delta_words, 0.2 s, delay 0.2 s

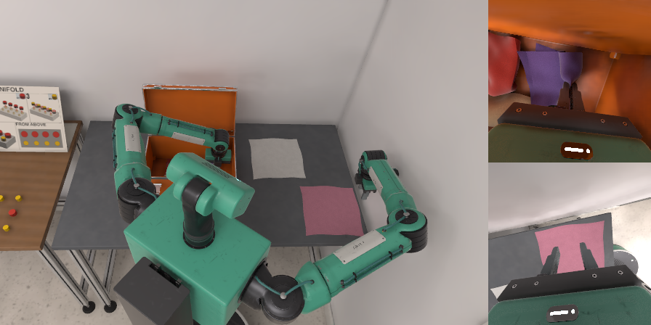R 577 1173 847, 14 99 1, 2 1 -100, 41. L -29 1293 1031, -7 99 8, 100 7 4, 4. Base. Camera 1329, 6 77 64, 100 -8 0

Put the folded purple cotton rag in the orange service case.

R right 0 tipaway 0 L right 1 down 1 tipaway 0 open 10 B500500500
